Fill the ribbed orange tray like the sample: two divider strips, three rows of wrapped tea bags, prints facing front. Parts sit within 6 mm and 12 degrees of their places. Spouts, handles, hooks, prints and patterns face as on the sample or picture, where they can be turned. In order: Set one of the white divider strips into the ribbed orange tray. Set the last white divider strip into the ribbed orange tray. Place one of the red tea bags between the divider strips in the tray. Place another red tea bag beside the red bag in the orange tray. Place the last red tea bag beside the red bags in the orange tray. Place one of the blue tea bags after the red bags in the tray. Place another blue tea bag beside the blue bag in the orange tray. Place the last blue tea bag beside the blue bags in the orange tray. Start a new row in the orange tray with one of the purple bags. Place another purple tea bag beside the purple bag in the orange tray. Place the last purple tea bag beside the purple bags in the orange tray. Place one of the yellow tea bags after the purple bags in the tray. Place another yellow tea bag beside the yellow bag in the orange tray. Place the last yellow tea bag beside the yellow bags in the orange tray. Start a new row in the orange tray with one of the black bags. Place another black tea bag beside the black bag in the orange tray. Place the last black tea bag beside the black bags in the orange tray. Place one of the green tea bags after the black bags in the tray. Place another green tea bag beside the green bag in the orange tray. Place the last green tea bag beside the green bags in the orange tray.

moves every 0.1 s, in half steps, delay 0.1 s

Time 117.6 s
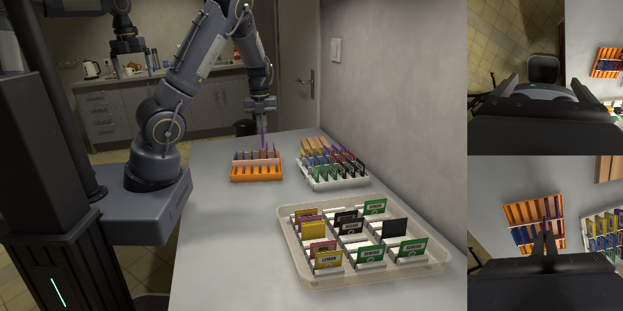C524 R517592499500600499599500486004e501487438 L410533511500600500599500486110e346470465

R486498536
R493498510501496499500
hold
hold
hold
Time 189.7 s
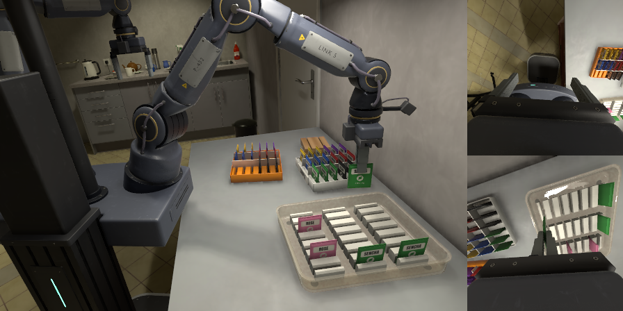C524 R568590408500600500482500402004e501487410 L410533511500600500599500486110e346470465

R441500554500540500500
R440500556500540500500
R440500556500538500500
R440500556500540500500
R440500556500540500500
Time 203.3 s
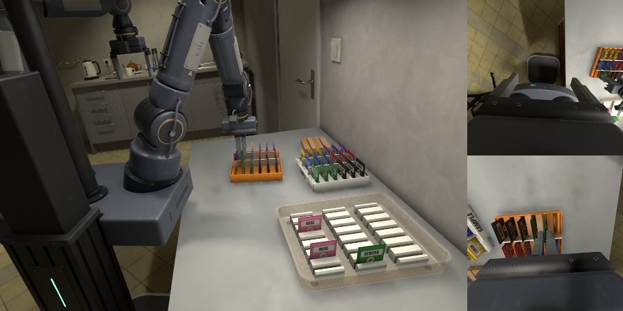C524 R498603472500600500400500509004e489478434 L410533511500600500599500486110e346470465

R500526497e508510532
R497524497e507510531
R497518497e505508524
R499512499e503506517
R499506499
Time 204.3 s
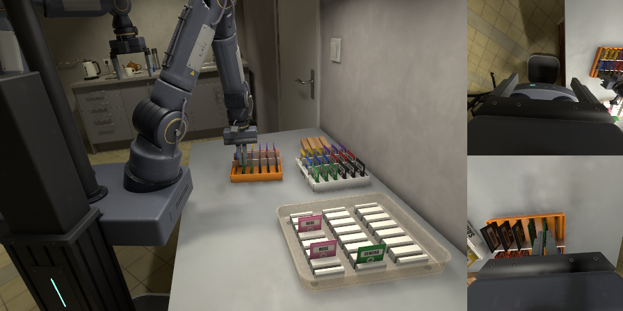C524 R498611472500600500400500509004e491480441 L410533511500600500599500486110e346470465

hold
hold
hold
R498492496
R500466494
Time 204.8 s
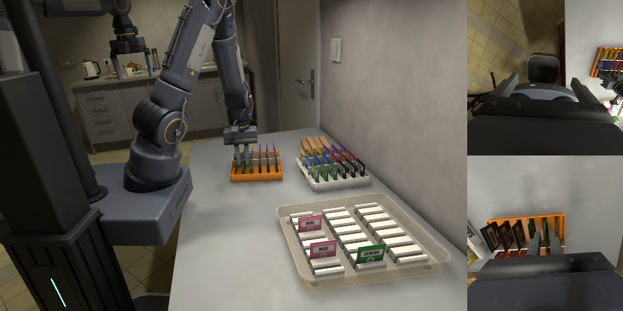C524 R498610472500600500400500509017e491480441 L410533511500600500599500486110e346470465

R505442486501494499500
R523448455501480499500
R537470425500468500500
R545490414499462501500
R549498409500460500500
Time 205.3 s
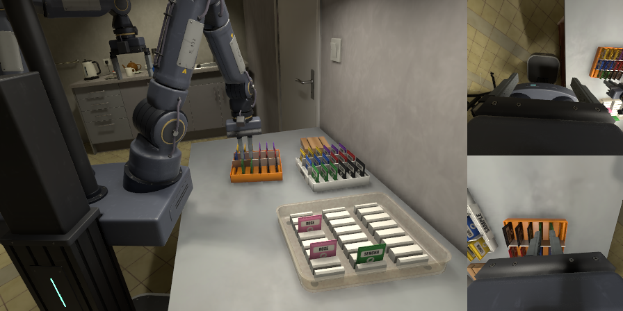C524 R504601461500600500400500493017e483474427 L410533511500600500599500486110e346470465

R549500409500460500500
R548500411499458499500
R546500409499458499500
R548500408499458499500
R548500408500458500500
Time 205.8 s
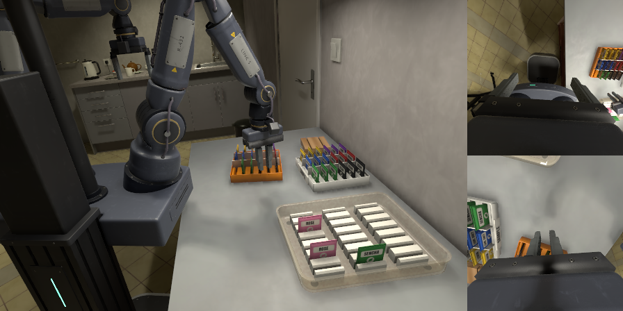C524 R517601437500600500410500457017e482474423 L410533511500600500599500486110e346470465

R548500411500458500500
R548500411499458499500
R546500409499458499500
R546500409500460500500
R546500409500460500500
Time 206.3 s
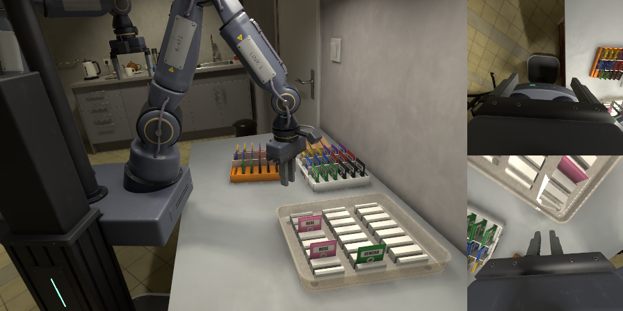C524 R530601413500600500431500427017e490478422 L410533511500600500599500486110e346470465

R548500411499458499500
R547500412499458499500
R548500411500460500500
R547500412500460500500
R546500409499460499500
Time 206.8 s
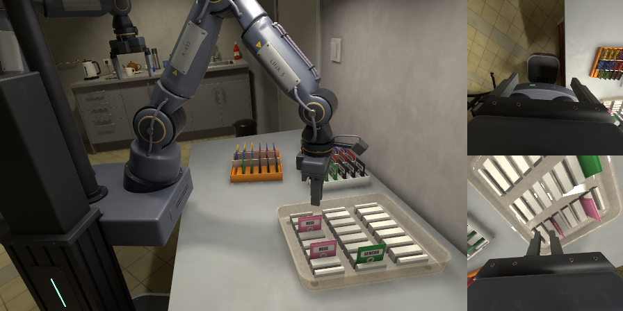C524 R543602389500600500463500407017e500485415 L410533511500600500599500486110e346470465

R546500409499460499500
R548500411500460500500
R545500414500460500500
R540500425499466499500
R529500442500474497500
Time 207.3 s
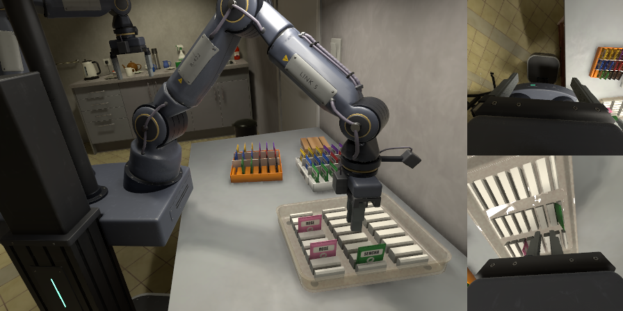C524 R556602365499600500499500400017e509497404 L410533511500600500599500486110e346470465

R516500468500486500500
R504498490500496500500
hold
hold
R497524500
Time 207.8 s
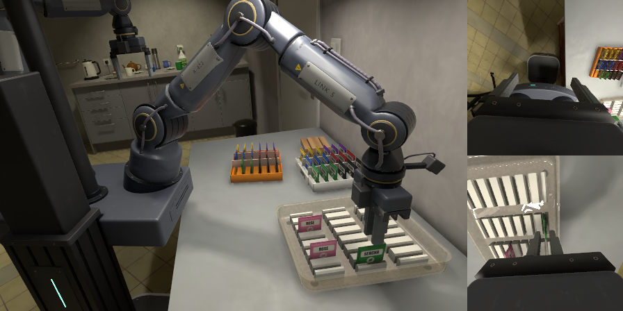C524 R559602359500600500508500400017e510499401 L410533511500600500599500486110e346470465

R497546500499500499497
R497546503
R499530504
R497516503
hold
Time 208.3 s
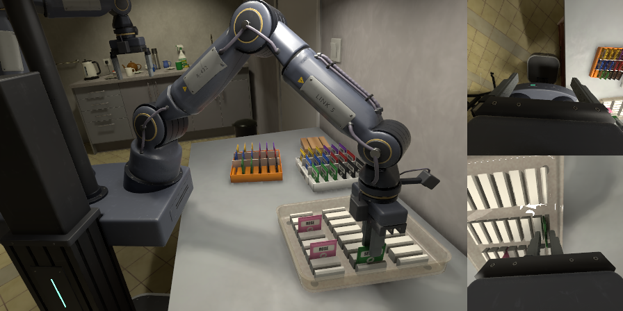C524 R559611360500600500508500400017e513503400 L410533511500600500599500486110e346470465

hold
hold
R497498500500500500497
hold
R499498499500500500497
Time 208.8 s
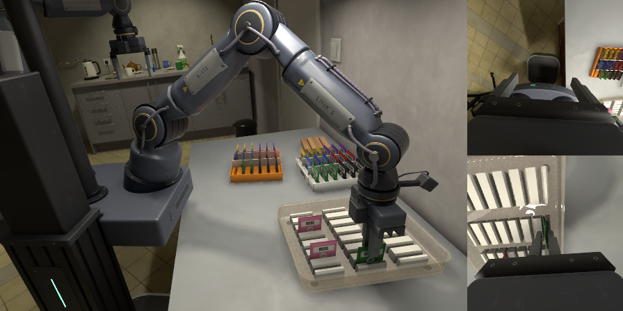C524 R559612360500600500508500400011e513503400 L410533511500600500599500486110e346470465

hold
R499498499500500500497
hold
hold
hold
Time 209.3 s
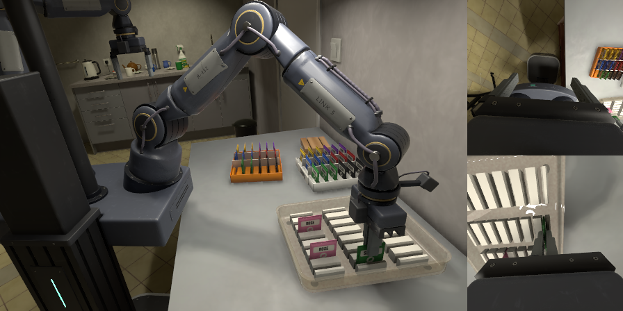C524 R559612360500600500508500400004e513503400 L410533511500600500599500486110e346470465

hold
R499466501500500500507
R499430501
R495404506501504499500
R486404517501508501500
R469432545501520501500
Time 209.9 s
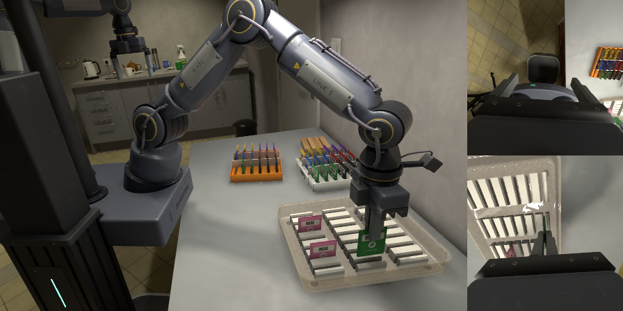C524 R559597361501600500506500400004e507494404 L410533511500600500599500486110e346470465

R453466574500532500500
R445490585500538500500
R442498588500540500500
R444500587501540501500
R442500588501540501500
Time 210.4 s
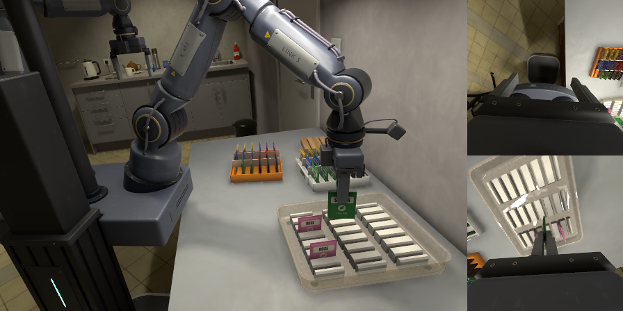C524 R546590381500600500475500403004e494481416 L410533511500600500599500486110e346470465

R442500585500538500500
R442500585500538500500
R445500585501540501500
R445500585501540501500
R444500587500540500500
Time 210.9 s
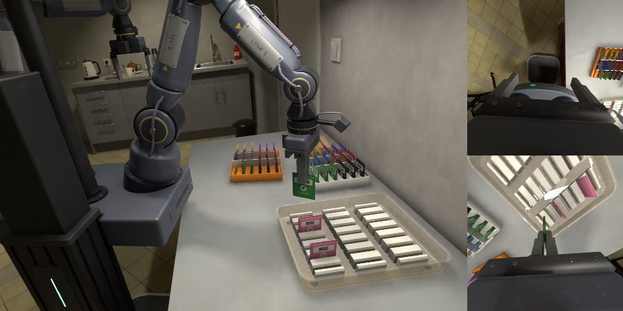C524 R532591405500600500442500419004e480473421 L410533511500600500599500486110e346470465

R442500588500540500500
R444500587501540499500
R444500587503542500500
R442500588501542501500
R445502585500540500500
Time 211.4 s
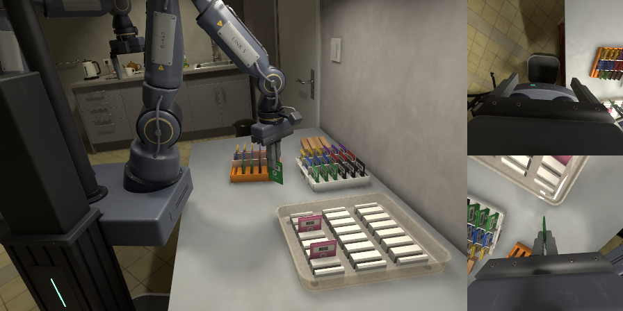C524 R517591429500600500416500445004e470470420 L410533511500600500599500486110e346470465

R444502587500540500500
R445500585501540501500
R442500588501542501500
R444500587503542500500
R444502587503542500500
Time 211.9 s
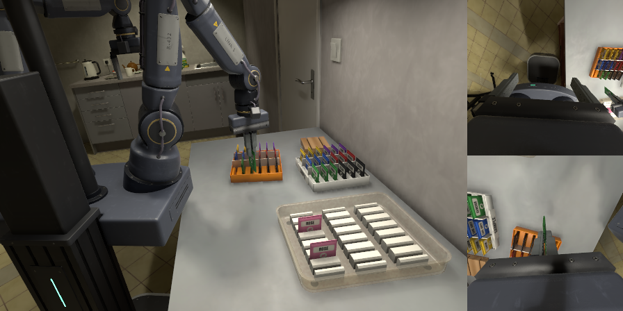C524 R503591453500600499402500479004e471470419 L410533511500600500599500486110e346470465

R448502580501538501500
R462500558500528500500
R480498530500516500500
R489498515501510501500
R490500510501506501500
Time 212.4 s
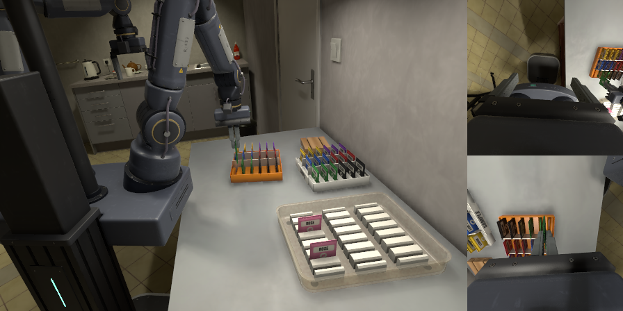C524 R493592468500600500400500503004e478472422 L410533511500600500599500486110e346470465

R489500512500506500500
R491500513500506500500
R491498513501506499500
R493498507501504499500e497498509
R496498502500502500500
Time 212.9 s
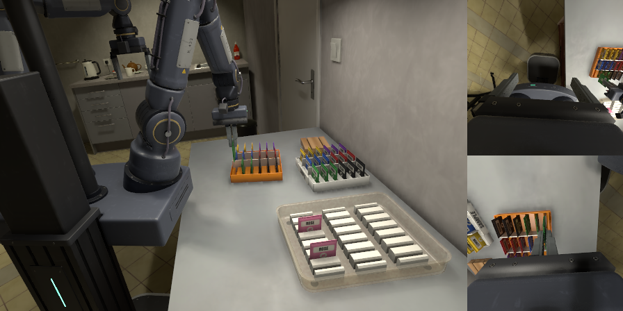C524 R491592472500600500400500509004e480473424 L410533511500600500599500486110e346470465

hold
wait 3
R497498497
hold
hold
R497510500e502502513
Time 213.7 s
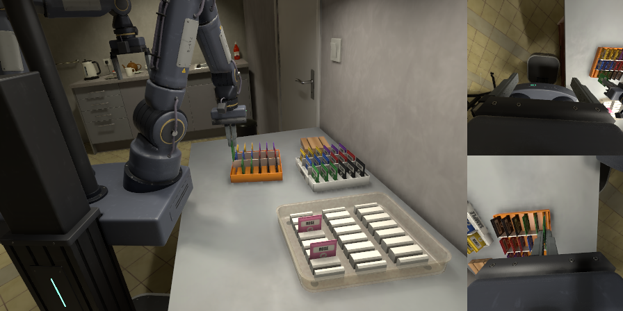C524 R491592472500600500400500509004e480472424 L410533511500600500599500486110e346470465

R497520500e505502527
R497526503e504504534
R500530500e507506539
R500534497e509508544
R500532497e510508542
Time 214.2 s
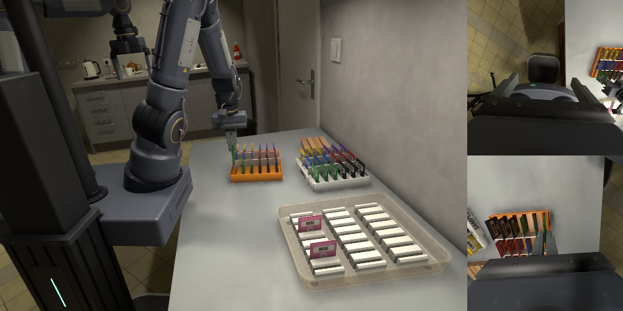C524 R491599473500600500400500509004e481474433 L410533511500600500599500486110e346470465

R499528499e507508537
R499526499
R497528500
R497526497
R498522496
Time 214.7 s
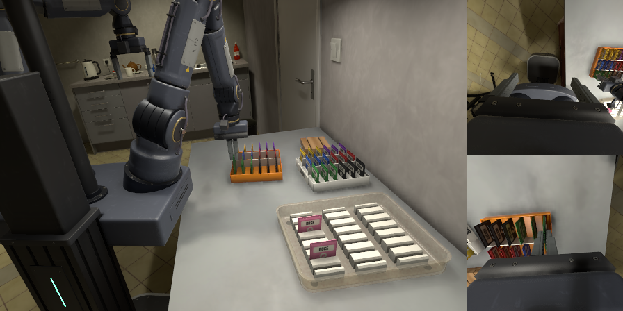C524 R491607473500600500400500509004e484477443 L410533511500600500599500486110e346470465

R498518496
R499514499e498506526
hold
hold
R499498499
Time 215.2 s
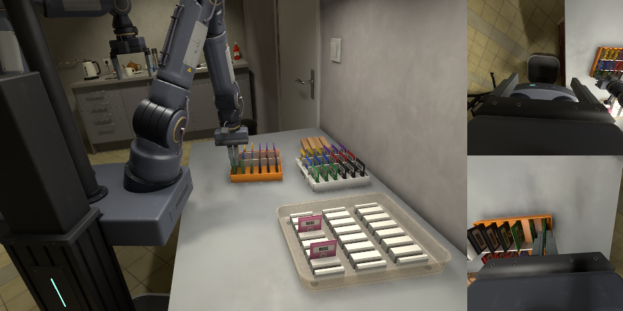C524 R491611473500600500400500509004e484478448 L410533511500600500599500486110e346470465

hold
R499500499500500500513
hold
R499498499
hold
hold
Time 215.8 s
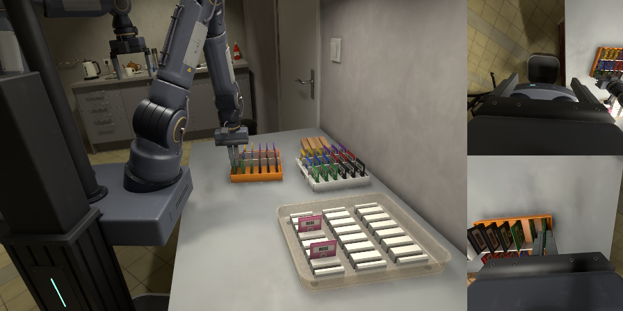C524 R491611473500600500400500509017e484478448 L410533511500600500599500486110e346470465

hold
R499494499
R499468499
R496440502500498500540e471472437
R485420513500490500540e468470420
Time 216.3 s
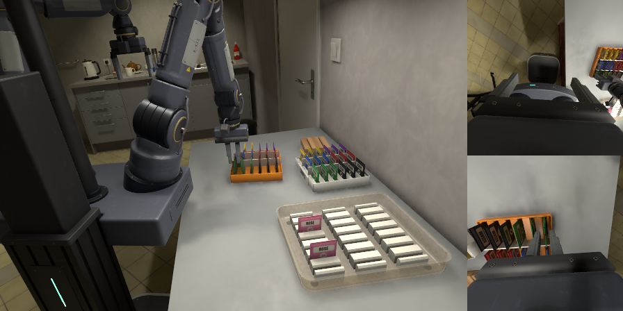C524 R491604473500600500400500509031e481475441 L410533511500600500599500486110e346470465

R473416526500480500538e476478423
R462432538500472500500e486488454
R455450545500466500500
R452462548500462500500
R452464551500462500500
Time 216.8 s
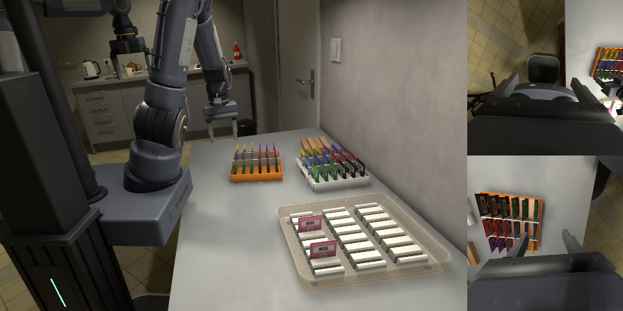C524 R481588484500600500402500482069e477472430 L410533511500600500599500486110e346470465

R452468548500464500500
R452468548500464500500
R460472540500470500500
R470478529500476500500
R484488515
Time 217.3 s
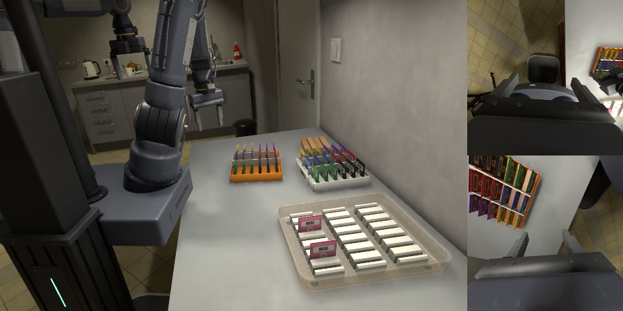C524 R470580495500600500411500454069e476472435 L410533511500600500599500486110e346470465

R493496504501496501500
hold
hold
hold
hold
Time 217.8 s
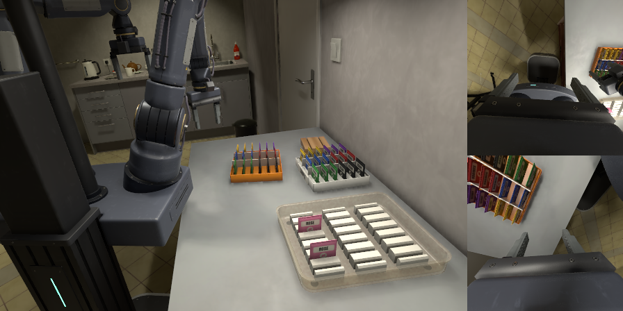C524 R470580496500600500412500452069e476472435 L410533511500600500599500486110e346470465

hold
hold
hold
hold
hold
